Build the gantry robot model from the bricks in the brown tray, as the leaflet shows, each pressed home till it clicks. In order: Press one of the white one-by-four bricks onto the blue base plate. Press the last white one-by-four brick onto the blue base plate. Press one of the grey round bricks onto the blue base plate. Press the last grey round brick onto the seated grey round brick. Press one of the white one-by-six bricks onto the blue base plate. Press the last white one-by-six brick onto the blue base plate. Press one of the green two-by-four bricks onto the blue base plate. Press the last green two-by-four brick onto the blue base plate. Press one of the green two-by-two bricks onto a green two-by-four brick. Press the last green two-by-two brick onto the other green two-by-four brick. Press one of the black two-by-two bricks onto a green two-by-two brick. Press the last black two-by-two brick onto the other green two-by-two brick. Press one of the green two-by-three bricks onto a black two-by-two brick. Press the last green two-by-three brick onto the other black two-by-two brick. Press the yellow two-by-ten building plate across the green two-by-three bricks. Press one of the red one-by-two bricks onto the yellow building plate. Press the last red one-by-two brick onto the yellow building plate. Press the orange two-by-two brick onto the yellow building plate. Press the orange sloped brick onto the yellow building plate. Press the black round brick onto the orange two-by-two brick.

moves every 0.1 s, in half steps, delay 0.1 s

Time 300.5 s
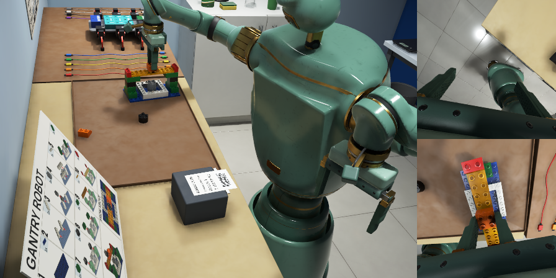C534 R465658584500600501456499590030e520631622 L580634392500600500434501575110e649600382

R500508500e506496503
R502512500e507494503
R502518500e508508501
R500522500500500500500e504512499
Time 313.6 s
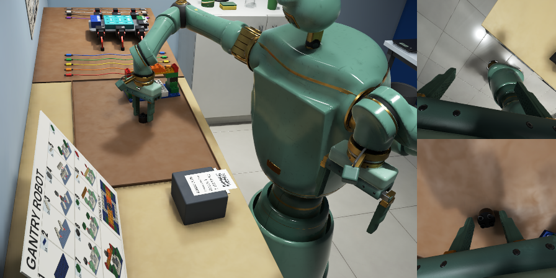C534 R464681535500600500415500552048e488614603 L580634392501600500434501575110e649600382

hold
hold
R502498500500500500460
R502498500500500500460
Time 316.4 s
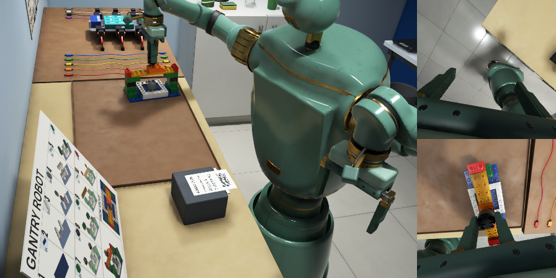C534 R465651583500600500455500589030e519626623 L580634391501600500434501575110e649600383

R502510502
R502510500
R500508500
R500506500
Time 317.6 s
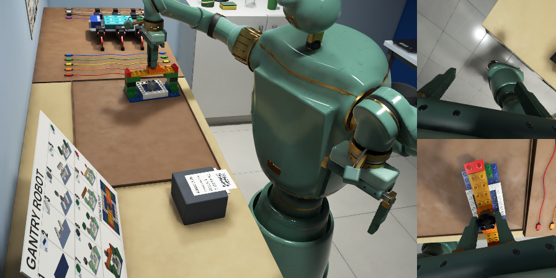C534 R465655583499600501455499589031e520628623 L581634391500600500434500575110e649600383

R500504502
hold
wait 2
R500500500500500500500
hold
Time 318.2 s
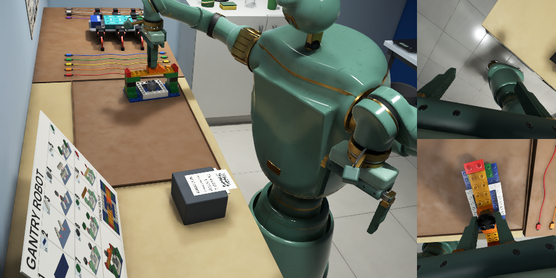C534 R465655583499600501455499589030e520628623 L580634391500600500434501575110e649600383

hold
hold
R500500502500500500515
R500500500500500500509
R500500500
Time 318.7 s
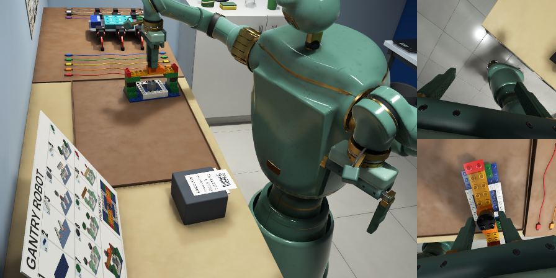C534 R465655583499600501455499589040e520628623 L580634392501600500434501575110e649600383

hold
R502488500
R502462500
R505448507500500498520
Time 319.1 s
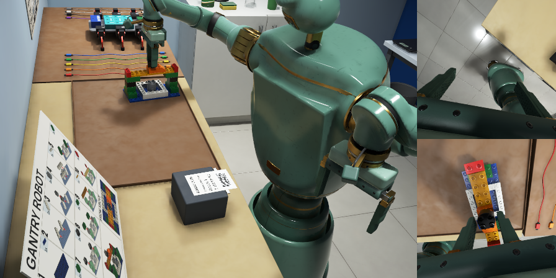C534 R465652583499600501455499589039e519626623 L580634392501600500434501575110e649600383

R508456520
R516474536
R524488555
R530492569e562492518
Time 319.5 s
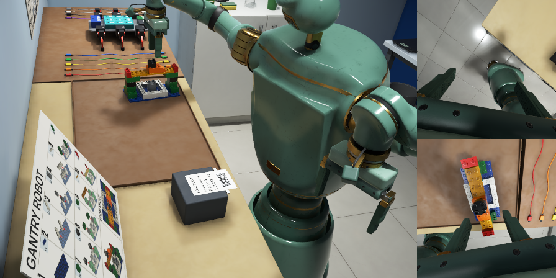C534 R467645589500600501455499589059e521622624 L580634391501600500434501575110e649600383

R531494571e561490513
R531496565
R523498551502500500500
R516498536
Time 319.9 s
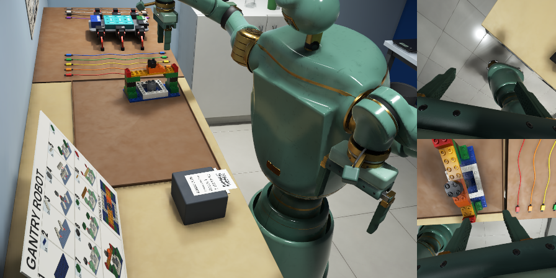C534 R473645603500600501455500589059e534621627 L580634392501600500434500575110e649600383

hold
R501500504
hold
L500500500
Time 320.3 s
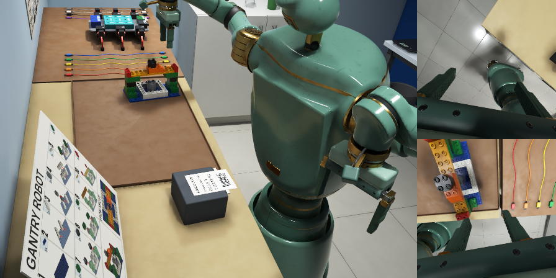C534 R475644606500600501455499589059e537621627 L580634391501600500434501575110e649600383

hold
hold
hold
hold
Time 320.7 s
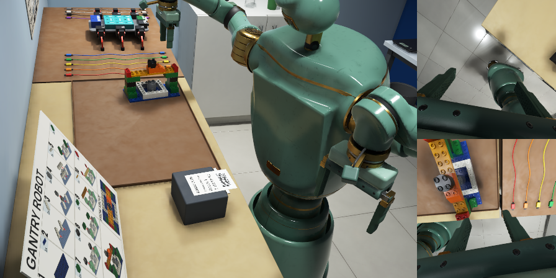C534 R475645606500600501455499589059e537621627 L580634391501600500434501575110e649600383

hold
hold
hold
hold
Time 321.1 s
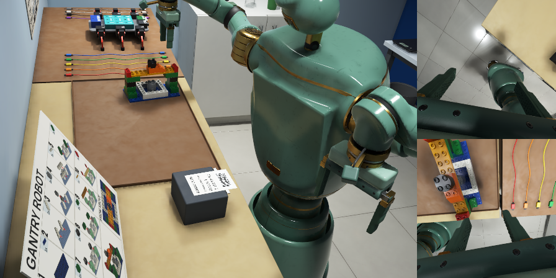C534 R475645606500600501455499589059e537621627 L580634392501600500434501575110e649600383

done
